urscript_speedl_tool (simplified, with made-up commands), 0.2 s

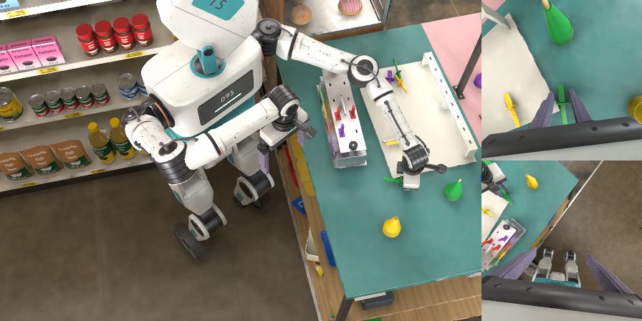R 42 1361 808, 0 100 0, -76 0 -64, 128. L 468 1702 893, 13 97 20, -15 22 -97, 38. Base. Camera 1728, -5 86 50, 100 6 0

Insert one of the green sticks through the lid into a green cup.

right: speedl(in_tool([0.000, 0.000, 0.000, 0.00, 0.00, 0.00]), a=5)
right: rq_move(0)
left: speedl(in_tool([0.000, -0.005, 0.021, 0.00, 0.00, 0.00]), a=5)
left: rq_move(179)
set_base([0.000, 0.000, 0.00])
